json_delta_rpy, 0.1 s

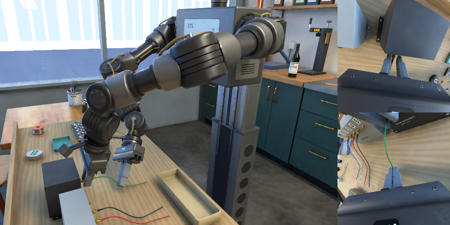R 530 153 26, 51 55 -66, 31 -83 -46, 1. L 634 149 72, 19 -27 -94, -4 -96 27, 15. Base. Camera 758 802 512, -49 -80 -34, -86 52 2

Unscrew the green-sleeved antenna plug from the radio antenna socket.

{"right": {"grip": 0.00}, "left": {"position": {"x": 0.1, "y": -0.7, "z": 0.1}, "rotation": {"roll": 7.0, "pitch": -0.4, "yaw": -0.2}}}
